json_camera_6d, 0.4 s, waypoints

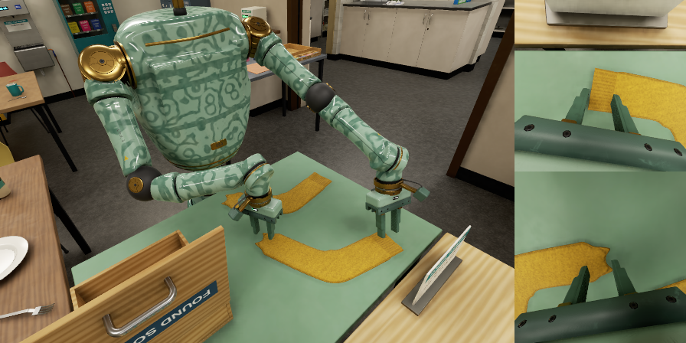R 19 173 787, 11 82 56, -86 -21 47, 38. L 361 161 758, 15 94 32, -92 25 -31, 38. Base. Camera 645, -7 -81 -59
{"right": {"position": [0.019, 0.173, 0.787], "rotation": [-0.504, 0.533, -0.680, -0.857, -0.207, 0.473], "gripper": 0.038}, "left": {"position": [0.361, 0.161, 0.758], "rotation": [0.368, 0.244, -0.897, -0.918, 0.252, -0.307], "gripper": 0.038}, "base": [0.000, 0.000, 0.000]}

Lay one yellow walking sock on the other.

{"right": {"position": [0.022, 0.198, 0.804], "rotation": [-0.507, 0.532, -0.678, -0.854, -0.207, 0.477], "gripper": 0.038}, "left": {"position": [0.364, 0.187, 0.776], "rotation": [0.358, 0.245, -0.901, -0.920, 0.255, -0.297], "gripper": 0.038}, "base": [0.000, 0.000, 0.000]}
